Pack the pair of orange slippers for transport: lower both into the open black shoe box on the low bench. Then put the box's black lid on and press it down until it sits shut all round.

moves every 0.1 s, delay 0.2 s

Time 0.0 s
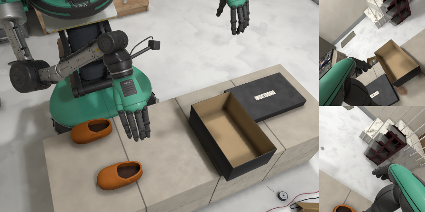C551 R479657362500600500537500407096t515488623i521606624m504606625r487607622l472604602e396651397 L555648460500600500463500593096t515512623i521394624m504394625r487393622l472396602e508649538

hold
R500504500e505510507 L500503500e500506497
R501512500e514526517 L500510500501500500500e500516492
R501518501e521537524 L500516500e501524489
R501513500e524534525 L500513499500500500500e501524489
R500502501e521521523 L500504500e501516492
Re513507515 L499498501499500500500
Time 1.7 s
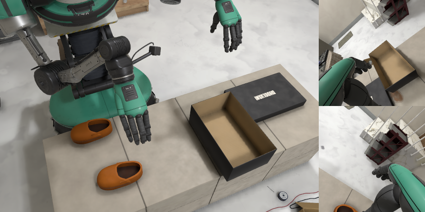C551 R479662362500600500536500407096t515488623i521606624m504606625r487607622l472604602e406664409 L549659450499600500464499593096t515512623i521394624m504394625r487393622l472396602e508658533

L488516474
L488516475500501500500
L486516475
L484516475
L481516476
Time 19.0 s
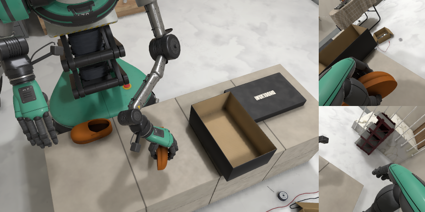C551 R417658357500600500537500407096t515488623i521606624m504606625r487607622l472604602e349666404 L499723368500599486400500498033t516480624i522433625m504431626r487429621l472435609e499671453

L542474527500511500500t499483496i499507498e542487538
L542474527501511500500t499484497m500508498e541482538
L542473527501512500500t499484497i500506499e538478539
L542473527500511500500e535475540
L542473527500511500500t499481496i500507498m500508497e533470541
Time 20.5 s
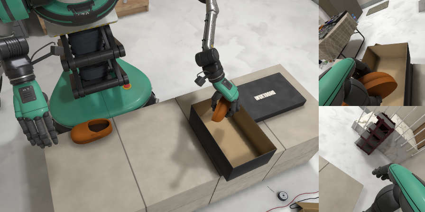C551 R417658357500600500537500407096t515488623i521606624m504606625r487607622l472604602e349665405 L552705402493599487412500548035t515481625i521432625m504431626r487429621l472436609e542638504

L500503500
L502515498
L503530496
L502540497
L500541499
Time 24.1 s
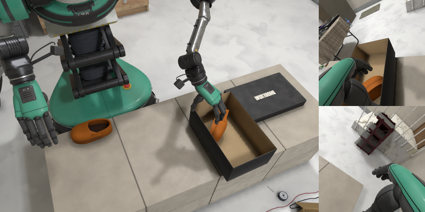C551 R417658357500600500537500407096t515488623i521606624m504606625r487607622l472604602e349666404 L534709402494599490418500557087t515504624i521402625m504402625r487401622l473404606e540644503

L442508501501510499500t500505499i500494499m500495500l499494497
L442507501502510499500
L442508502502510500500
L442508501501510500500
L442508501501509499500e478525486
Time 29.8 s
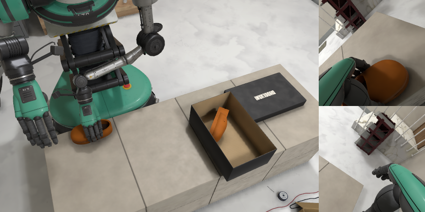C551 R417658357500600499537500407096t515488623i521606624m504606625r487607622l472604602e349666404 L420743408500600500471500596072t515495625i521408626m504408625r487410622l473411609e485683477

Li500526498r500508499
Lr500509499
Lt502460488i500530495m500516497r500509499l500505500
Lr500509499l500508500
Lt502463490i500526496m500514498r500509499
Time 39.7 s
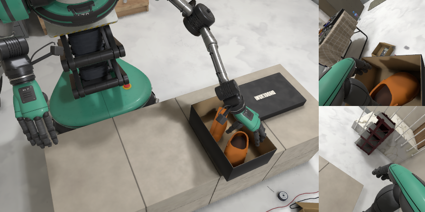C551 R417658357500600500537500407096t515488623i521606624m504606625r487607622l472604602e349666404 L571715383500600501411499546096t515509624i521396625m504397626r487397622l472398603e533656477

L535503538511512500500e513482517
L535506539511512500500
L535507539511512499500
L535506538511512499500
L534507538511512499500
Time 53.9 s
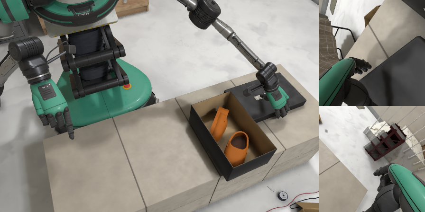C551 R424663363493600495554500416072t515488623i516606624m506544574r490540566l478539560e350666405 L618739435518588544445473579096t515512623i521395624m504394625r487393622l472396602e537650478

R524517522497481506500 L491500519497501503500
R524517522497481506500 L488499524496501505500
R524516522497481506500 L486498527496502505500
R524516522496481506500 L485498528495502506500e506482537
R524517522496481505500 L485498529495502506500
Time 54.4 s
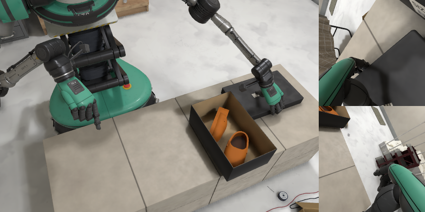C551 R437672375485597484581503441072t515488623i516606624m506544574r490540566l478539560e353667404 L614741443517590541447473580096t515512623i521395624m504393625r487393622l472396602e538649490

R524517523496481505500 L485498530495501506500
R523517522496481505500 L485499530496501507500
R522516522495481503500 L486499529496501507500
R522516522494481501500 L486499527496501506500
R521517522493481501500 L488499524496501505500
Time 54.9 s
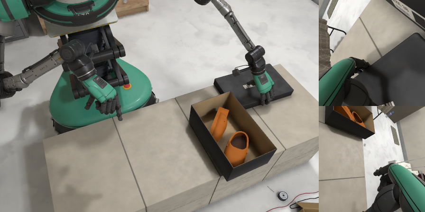C551 R449680385482594471595509470072t515488623i516606624m506544574r490540566l478539560e359668403 L606741457509594533452475584096t515512623i521395624m504393625r487393622l472396602e541640507

R520516520493482501500 L490499520497501505500
R514510513496488500500 L494499512
hold
R500500501500499499500
hold
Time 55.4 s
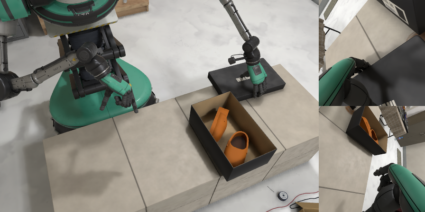C551 R460688394490590457599510498072t515488623i516606624m506544574r490540566l478539560e362669404 L600741468502596528456476586096t515512623i521395624m504393625r487393622l472396602e541632513

hold
hold
hold
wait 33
R508506508497493501500 L501493495
R517513516495485501500 L503485492
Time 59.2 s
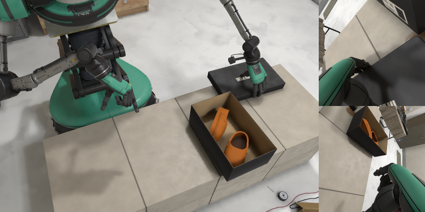C551 R460688395491590457600509499072t515488623i516606624m506544574r490540566l478539560e362669404 L600741468502596528456476586096t515512623i521395624m504393625r487393622l472396602e541632513

R522517521493481501500e510499497 L505477492499498500500
R522516521493481501500 L505476497499496500500
R521516521493481501500 L506480501499492501500
R521517521493480501500 L507487504498489502500
R521517521493480501500 L509493507498486502500
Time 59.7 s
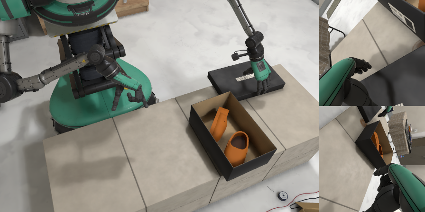C551 R469694403501585447596513523072t515488623i516606624m506544574r490540566l478539560e366669403 L602733465501596527453476585096t515512623i521395624m504393625r487393622l472396602e543625513

R521516521493481500500 L510495508498484502500
R521516520494481499500 L510497508497483502500
R520516519494481499500 L511497508497483501500
R520516520495481497500 L511498509497483501500
R520516520495481496500 L510498508498483502500
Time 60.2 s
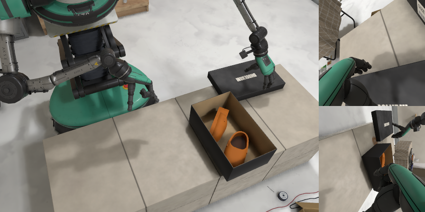C551 R481702412519578441584518552072t515488623i516606624m506544574r490540566l478539560e372669403 L606730468491597522433478571096t515512623i521395624m504393625r487393622l472396602e544621512

R520516519495480495500 L510498509498483501500
R520516518495480495500 L510498508497483501500
R519516518496481495500 L511498509497483500500
R520515518496481495500 L510498509497483500500
R520516518495481495500 L510498509497483500500
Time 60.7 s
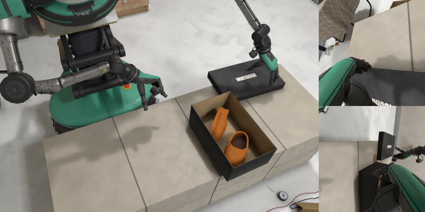C551 R492710422544570444564520575072t515488623i516606624m506544574r490540566l478539560e378669402 L611729472483598513416479549096t515512623i521395624m504393625r487393622l472396602e544622512

R521516517495481495500 L511497509497483500500
R520516517495481495500 L510498508497483501500
R520515517495481495500 L510498509497483500500
R519514516495480495500 L509498509497483500500
R519514515496480496500 L510497509497483499500
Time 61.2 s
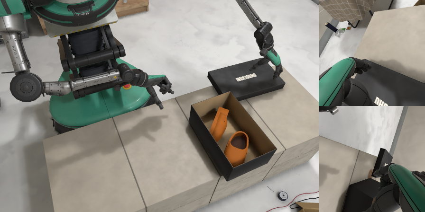C551 R503718432566561456538524589072t515488623i516606624m506544574r490540566l478539560e387666400 L617728476480598503405480523096t515512623i521395624m504393625r487393622l472396602e544624512

R519514514496481495500 L510498508497483499500
R520515515496481495500 L509499508497483499500
R519515515497481494500 L509499509497483499500
R518515510498482494500 L509498509497483499500
R514519504498487495500e557458521 L509500509497483499500
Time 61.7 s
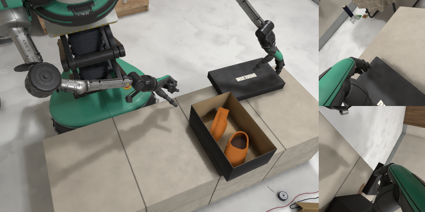C551 R512725441581553474511529595072t515488623i516606624m506544574r490540566l478539560e404655396 L621727479481598493402481498096t515512623i521395624m504393625r487393622l472396602e544625512

R511522500499493498500e533489527 L511503510497483499500
R507528504500497500500e509520525 L516509513497483498500
R506528503e499529523 L519512516498484498500
R503521502e496524515 L513512512499490499500
Re497511506
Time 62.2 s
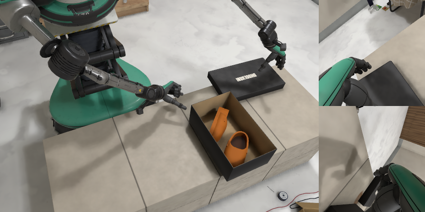C551 R519737444588547490495531595072t515488623i516606624m506544574r490540566l478539560e425642405 L628729485488598482407482468096t515512623i521395624m504393625r487393622l472396602e543632510

R500500500 L501500501
hold
L499500500500500500500
hold
L500499500
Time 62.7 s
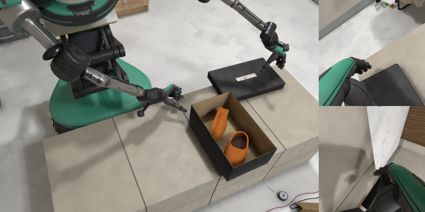C551 R520741445587547489495531595072t515488623i516606624m506544574r490540566l478539560e424649409 L631731487490598480409483462096t515512623i521395624m504393625r487393622l472396602e541638506

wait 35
L500507500
L499515499
L497520498
L496518498
L495512498
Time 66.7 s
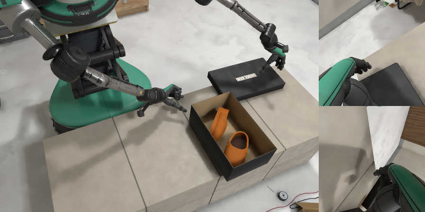C551 R520741445587547489495531595072t515488623i516606624m506544574r490540566l478539560e424649409 L631734487489597480409482462096t515512623i521395624m504393625r487393622l472396602e541641504

L492507497
L486502494502501501500
L479501490503502503500
L473500485504503504500
L470501483504503505500
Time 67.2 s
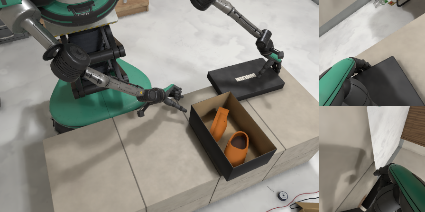C551 R520741445587547489495531595072t515488623i516606624m506544574r490540566l478539560e424649409 L627740485489598481409483462096t515512623i521395624m504393625r487393622l472396602e540644503

L468501482505503505500e505480508
L468501482505504505500
L468500481505505505500
L468501481504505505500
L471500481504505504500
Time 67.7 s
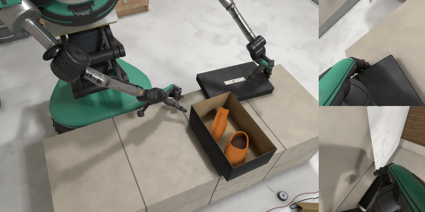C551 R520741445587547489495531595072t515488623i516606624m506544574r490540566l478539560e424649409 L614741478482598489409479465096t515512623i521394624m504393625r487393622l472396602e542635509

L473501483504505504500
L476500484504505504500
L480500487503504503500
L487500491
L495500497500501501500
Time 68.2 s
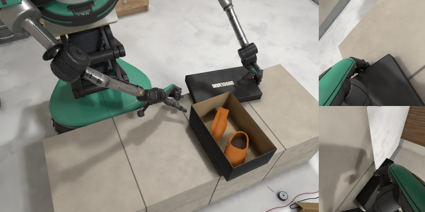C551 R520741445587547489495531595072t515488623i516606624m506544574r490540566l478539560e424649409 L597741469475597499407475472096t515512623i521394624m504393625r487393622l472396602e543632510

hold
hold
hold
hold
hold
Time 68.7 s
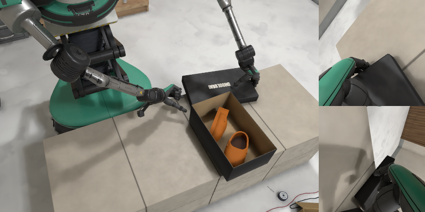C551 R520741445587547489495531595072t515488623i516606624m506544574r490540566l478539560e424649409 L594741467473596501407474473096t515512623i521394624m504393625r487393622l472396602e543632510

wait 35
R504499502500499500500e500504504 L498499499
R508499502e499508507 L497499499
R509500502e499509508 L495500499
R506500501e498508507 L493500499
R505500501e498506506 L491500498
R504499501e498505505 L492499499
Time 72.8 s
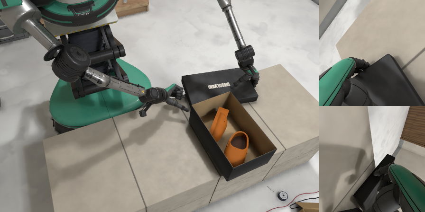C551 R522740445588547490494531595072t515488623i516606624m506544574r490540566l478539560e424651411 L594741467473596501407474473096t515512623i521394624m504393625r487393622l472396602e543631510

R503500501500500501500e499504503 L494500499
Ri499499500e500502502 L496501499m500503500r500502500
R502500501500501500500 Li500504502m500504501r500503500
Lm500505501r500504501
Li500506502m500506501r500505501
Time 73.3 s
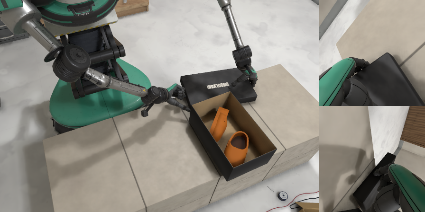C551 R524741445587548491493531595072t515488623i516606624m506544574r490540566l478539560e423653412 L591741467474596501407475473096t515512623i521391623m504390625r487390621l472396602e543630510

Li500508503
L496501499i500508503m500506501r500505501
Ri499498501 Li500507502m500506501
Li500508502m500506501r500505502
Li500508502m500506501
Ri498497501 Li500507502m500506501
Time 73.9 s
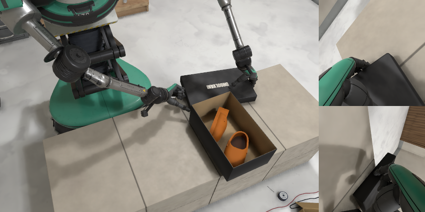C551 R524740445587548491493531595073t515488623i516607623m506544574r490540566l478539560e423653412 L591741467474596501407475474096t515512623i521393624m504392625r487392621l472396602e543630510

Li500508502
Li500509503m500507501
Li499511503
Ri498497501 Li499512503
Li499513503r500504501
Li499513503m500506501
Ri498496501
hold
Lm500505501
hold
Ri498495501
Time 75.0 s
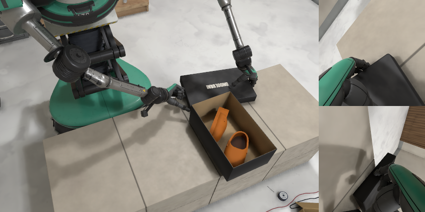C551 R524741446587548492492531595073t515488623i516607623m506544574r490540566l478539560e423653412 L591741467474597501407475474096t515512623i521397625m504394625r488394622l472396602e543630510

Lm500504501r500502501
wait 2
Ri498494501 Lr500502500
Ri498493502
Ri498492502
Ri498490503 Lm500504501
Ri498489503 Lr500501500
Ri498488503
Ri498488503 Lm500504500
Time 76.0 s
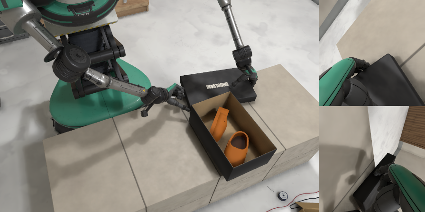C551 R523741446587548492492531595072t515488623i516606623m506544574r490540566l478539560e423653412 L591741467474597501407475473096t515512623i521396625m504394626r488394622l472396602e543630510

Ri498489502
Ri498490502 Lr500501501
Lm499503501
Ri497494501
hold
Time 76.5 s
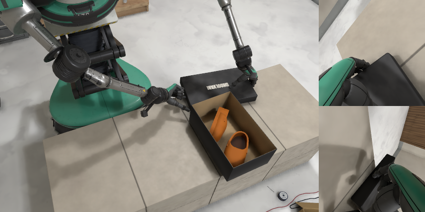C551 R523741446587549492492531595068t515488623i516597626m506544574r490540566l478539560e423653412 L592741467474597501407475473096t515512623i521396624m504394625r488394621l472396602e543630510

Ri497496500
Lm500504500r500501500
Ri496498500
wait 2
Ri496498500
Ri496498499 Lr500501500
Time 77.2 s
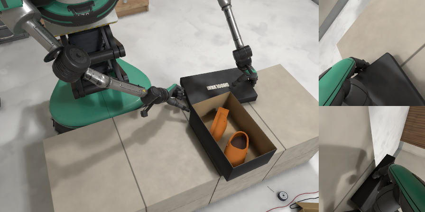C551 R523741445587549491492531595068t515488623i515597626m506544574r490540566l478539560e423653412 L592741467474597501407475473096t515512623i521395624m504394625r488394622l472396602e543630510

Ri496499499 Lm501503501r499500500
Lr499500500
Lr500500501
Ri497497500 Lr501500500
Ri497496501
Ri497495501
